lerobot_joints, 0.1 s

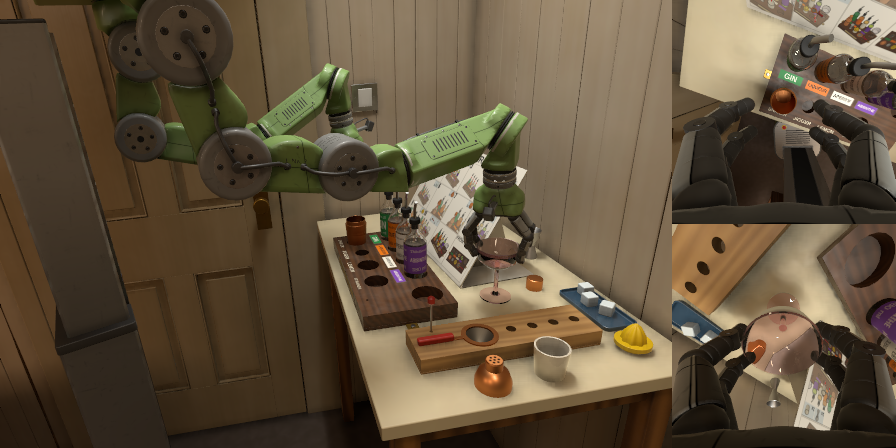R joints 11 12 54 34 43 -115 -92, 616 -284 131, 13 6 -99, -48 88 -1, 73, tips 19 -47 147, 18 42 147, -18 41 147, -18 -44 147. L joints -11 -11 71 60 122 143 -139, 531 119 216, 17 -1 -99, -5 -100 0, 65, tips 18 40 147, 18 -41 147, -18 -40 147, -18 40 147. Torso joints 826. Base. Camera -66 -826 529, 46 81 -36, 85 -51 -7
{"right_j1.pos": 11.4, "right_j2.pos": 12.1, "right_j3.pos": 54.1, "right_j4.pos": 34.1, "right_j5.pos": 43.0, "right_j6.pos": -114.6, "right_j7.pos": -91.6, "right_grip.pos": 58, "right_thumb_x.pos": 18.6, "right_thumb_y.pos": -47.0, "right_thumb_z.pos": 146.9, "right_index_x.pos": 18.4, "right_index_y.pos": 41.5, "right_index_z.pos": 146.7, "right_middle_x.pos": -18.4, "right_middle_y.pos": 41.4, "right_middle_z.pos": 146.6, "right_ring_x.pos": -18.4, "right_ring_y.pos": -44.4, "right_ring_z.pos": 146.6, "left_j1.pos": -10.6, "left_j2.pos": -11.5, "left_j3.pos": 71.5, "left_j4.pos": 59.9, "left_j5.pos": 122.4, "left_j6.pos": 142.8, "left_j7.pos": -139.0, "left_grip.pos": 52, "left_thumb_x.pos": 18.5, "left_thumb_y.pos": 40.3, "left_thumb_z.pos": 146.9, "left_index_x.pos": 18.4, "left_index_y.pos": -40.8, "left_index_z.pos": 146.9, "left_middle_x.pos": -18.4, "left_middle_y.pos": -40.5, "left_middle_z.pos": 146.9, "left_ring_x.pos": -18.4, "left_ring_y.pos": 40.2, "left_ring_z.pos": 146.9, "t1.pos": 826.4, "forward.pos": 0.0, "left.pos": 0.0, "turn_left.pos": 0.0}

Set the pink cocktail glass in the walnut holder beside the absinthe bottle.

{"right_j1.pos": 9.8, "right_j2.pos": 0.3, "right_j3.pos": 66.0, "right_j4.pos": 40.3, "right_j5.pos": 47.8, "right_j6.pos": -123.8, "right_j7.pos": -92.9, "right_grip.pos": 46, "right_thumb_x.pos": 18.5, "right_thumb_y.pos": -42.8, "right_thumb_z.pos": 146.9, "right_index_x.pos": 18.4, "right_index_y.pos": 30.4, "right_index_z.pos": 145.8, "right_middle_x.pos": -18.4, "right_middle_y.pos": 30.4, "right_middle_z.pos": 145.6, "right_ring_x.pos": -18.4, "right_ring_y.pos": -29.5, "right_ring_z.pos": 145.6, "left_j1.pos": -10.6, "left_j2.pos": -11.8, "left_j3.pos": 71.7, "left_j4.pos": 60.2, "left_j5.pos": 122.3, "left_j6.pos": 142.9, "left_j7.pos": -139.0, "left_grip.pos": 51, "left_thumb_x.pos": 18.5, "left_thumb_y.pos": 40.2, "left_thumb_z.pos": 147.0, "left_index_x.pos": 18.4, "left_index_y.pos": -40.7, "left_index_z.pos": 147.0, "left_middle_x.pos": -18.4, "left_middle_y.pos": -40.4, "left_middle_z.pos": 147.0, "left_ring_x.pos": -18.4, "left_ring_y.pos": 40.1, "left_ring_z.pos": 147.0, "t1.pos": 826.5, "forward.pos": 0.0, "left.pos": 0.0, "turn_left.pos": 0.0}
